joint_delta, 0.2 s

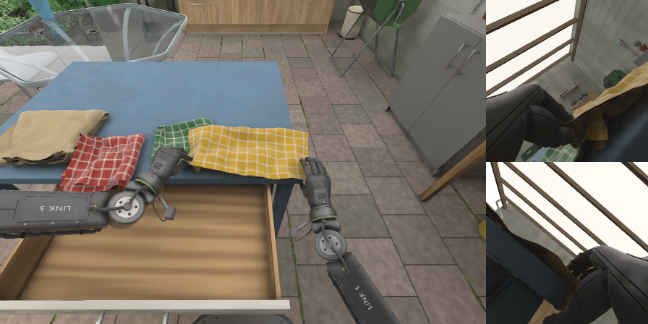R joints -15 21 -16 114 -105 -19 118, 496 -171 784, 91 10 -41, 41 5 91, 64, tips 13 1 104, 18 77 105, 3 77 106, -11 78 102, -23 79 90. L joints 82 62 -123 125 -50 -52 125, 509 151 831, 70 -31 -64, -59 26 -77, 0, tips 12 -34 105, 19 -41 105, 2 -39 106, -11 -38 102, -23 -40 91. Torso joints 604. Base. Head 0 50. Camera 129 1 1270, 64 0 -77, 0 -100 0

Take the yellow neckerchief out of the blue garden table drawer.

R520492502484508510492501t500499500m500500500r500500500l500500500 L500500500500499500500500t503484494i498508496m502505497r500499500l500500500 B500500500 E499500
